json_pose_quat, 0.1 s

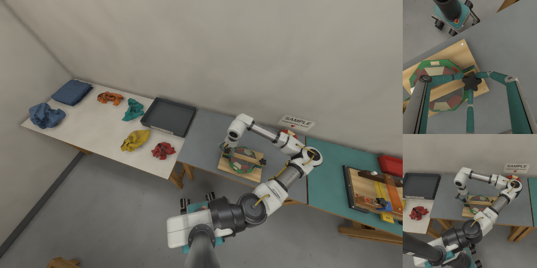R 393 -272 133, 0 0 -100, 100 7 0, 35, tips 0 -24 198, 21 11 198, -20 13 198. Base. Camera 53 -23 1045, 49 -9 -87, -19 -98 0
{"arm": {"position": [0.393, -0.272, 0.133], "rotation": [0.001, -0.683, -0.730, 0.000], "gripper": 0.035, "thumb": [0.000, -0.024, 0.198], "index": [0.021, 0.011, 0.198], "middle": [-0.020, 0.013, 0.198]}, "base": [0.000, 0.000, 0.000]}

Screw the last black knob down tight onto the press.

{"arm": {"position": [0.393, -0.269, 0.132], "rotation": [0.002, -0.875, -0.484, 0.000], "gripper": 0.019, "thumb": [0.000, -0.018, 0.197], "index": [0.013, 0.008, 0.197], "middle": [-0.012, 0.007, 0.196]}}
